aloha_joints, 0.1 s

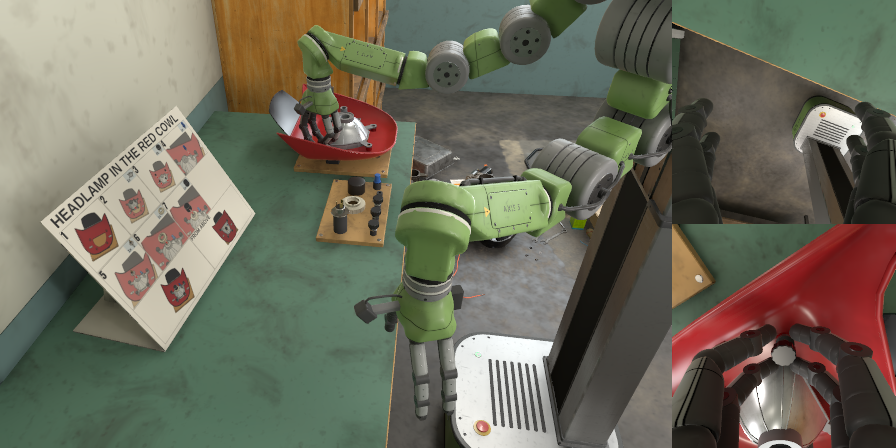R joints 3 37 13 53 134 128 157, 642 -224 58, 0 0 -100, 90 -43 0, 11, tips 18 -14 146, 18 13 146, -18 13 146, -18 -13 146. L joints 48 -19 87 41 55 -142 118, 362 506 126, 0 0 -100, 36 -93 0, 126, tips 18 74 147, 18 -74 147, -18 -74 147, -18 74 147. Torso joints 770. Base. Camera 387 979 730, 14 -78 -61, -99 -17 -2
[0.836, -0.323, 1.522, 0.721, 0.967, -2.474, 2.064, 1.00, 0.018, 0.074, 0.147, 0.018, -0.074, 0.147, -0.018, -0.074, 0.147, -0.018, 0.074, 0.147, 0.046, 0.652, 0.219, 0.919, 2.337, 2.240, 2.738, 0.09, 0.018, -0.014, 0.146, 0.018, 0.013, 0.146, -0.018, 0.013, 0.146, -0.018, -0.013, 0.146, 0.770, 0.000, 0.000, 0.000]

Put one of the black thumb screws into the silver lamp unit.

[0.836, -0.325, 1.524, 0.722, 0.967, -2.474, 2.064, 1.00, 0.018, 0.074, 0.147, 0.018, -0.074, 0.147, -0.018, -0.074, 0.147, -0.018, 0.074, 0.147, 0.046, 0.649, 0.223, 0.920, 2.337, 2.241, 2.731, 0.11, 0.018, -0.015, 0.146, 0.018, 0.015, 0.146, -0.018, 0.015, 0.146, -0.018, -0.016, 0.147, 0.770, 0.000, 0.000, 0.000]
